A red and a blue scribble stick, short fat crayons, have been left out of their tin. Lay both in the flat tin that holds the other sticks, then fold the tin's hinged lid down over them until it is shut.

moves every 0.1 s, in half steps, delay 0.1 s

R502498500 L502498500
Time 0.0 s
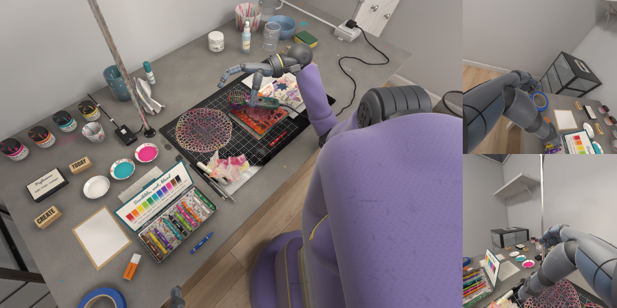C558 R510619373449561440414462534083t517489604i526592607m507592607e591657360 L476612242443545569563471572083t517511604i526408607m507408607e526634173

R504492499e510490506 L504492499e510512516
R504476499e527472516 L503478497e528526545
R506460499500500502500e537450524 L505460497500500502500e541524566
R504448499e536440528 L503450497e544510576
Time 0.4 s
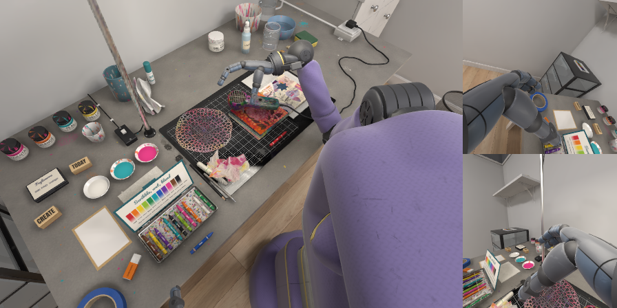C558 R511614373449561440414461534083t517489604i526592607m507592607e596651363 L477608242443544569564471571083t517511604i526408607m507408607e531638181

R502446500e527438526 L501448498e539496575
R502448500e522442523 L501450498500498500500e536486569
R501456498e518446516 L501458498e536482559
R501460498e518448514 L501462498e538480559
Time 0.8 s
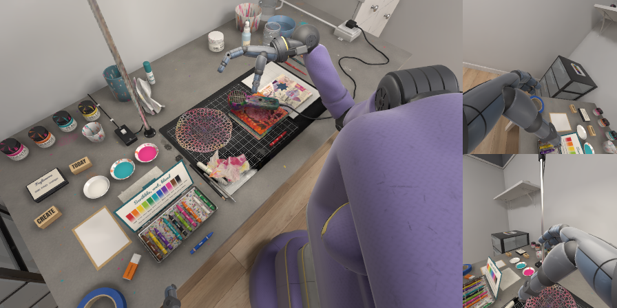C558 R511604373449561440414461534083t517489604i526592607m507592607e601639368 L477597242443544569564471571083t517511604i526408607m507408607e539636196

R500462498e517448512 L501466496e541480566
R500474498e520454507 L500478498500500498500e550482568
Re516472506 L500494498e539492558
Le519500534
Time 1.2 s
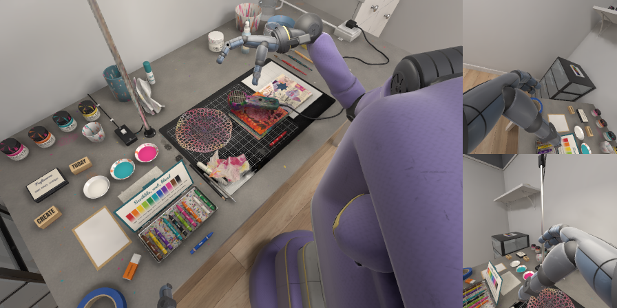C558 R511599373449561440414461534083t517489604i526592607m507592607e606629370 L477592243443545569564470571083t517511604i526408607m507408607e549632209

hold
L501494498
hold
Rt502507501i500493500m500493500
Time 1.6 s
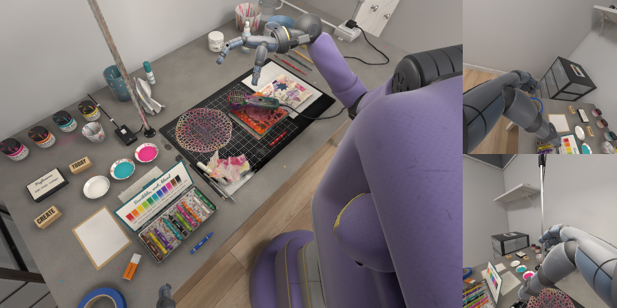C558 R510599373449561440414461534083t517489604i526592607m507592607e606630370 L476593242443545569564471571083t517511604i526408607m507408607e549633210

R502496500500500498500t502511502
Rt503523503i500493500m500493500
Rt502526502i500496500m500496500
Rt503528499
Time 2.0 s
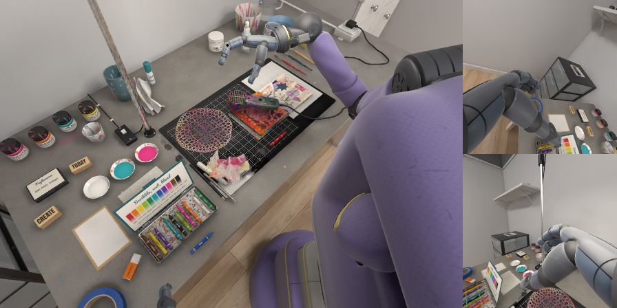C558 R510599373449561439414462534061t519509607i526584607m507584607e606629371 L476592242443545569564471571083t517511604i526408607m507408607e549633210

Rt503528495
Rt503527493
Rt503524491
Rt503520491
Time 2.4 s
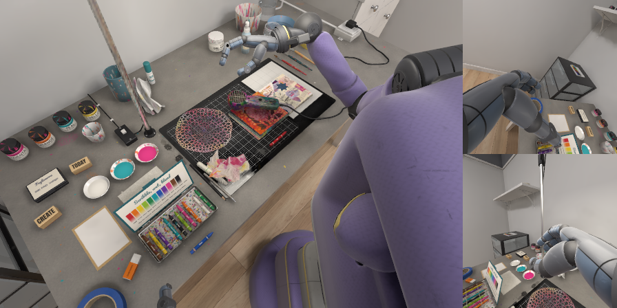C558 R510599373449561439414462534025t523543600i526583607m507583607e606629371 L476592242443545569564471571083t517511604i526408607m507408607e549633210

hold
hold
hold
hold
hold
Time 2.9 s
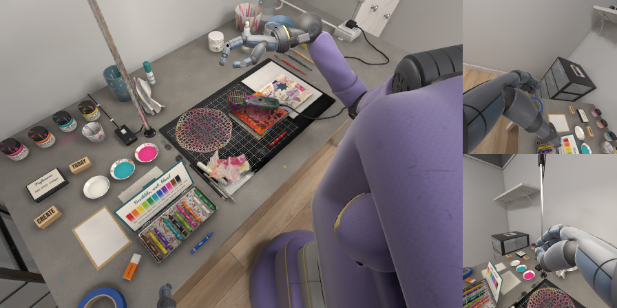C558 R510599373449561439414462534015t525553595i526583607m507583607e606629370 L476592242443545569564471571083t517511604i526408607m507408607e549633210

R503496497
R505494495
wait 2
R501498498502500500500
R501502487509502494500
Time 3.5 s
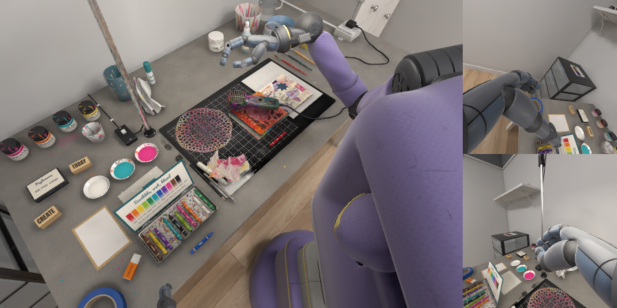C558 R511599373449562440414462534015t525553595i526583607m507583607e606629371 L476592242443545569564471571083t517511604i526408607m507408607e549633210

R498506478515502484500
R497508470521502478500
R495512464524504473500
R495514462524504473500
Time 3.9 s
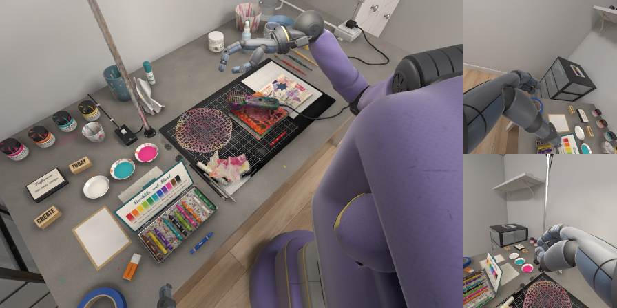C558 R510601368457574449410469531015t525553595i526583607m507583607e606624377 L476592242443545569564471571083t517511604i526408607m507408607e549633210

R495514462525504475500
R495512462527504475500
R495512462527504475500
R495514462527506475500
